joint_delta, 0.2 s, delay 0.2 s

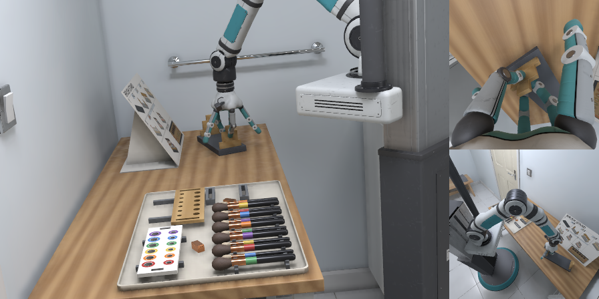R joints -5 42 102 -2 34 31, 603 46 67, 4 -1 -100, 91 -42 4, 3, tips 0 -9 145, 94 -31 143, 6 8 146, -6 8 146, -95 -31 143. Torso joints 722. Base. Camera -885 1477 571, 70 -66 -26, -70 -71 -10

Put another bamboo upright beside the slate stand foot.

R500500501500500500516t500488498i511496492m505507500r495507500l492498495
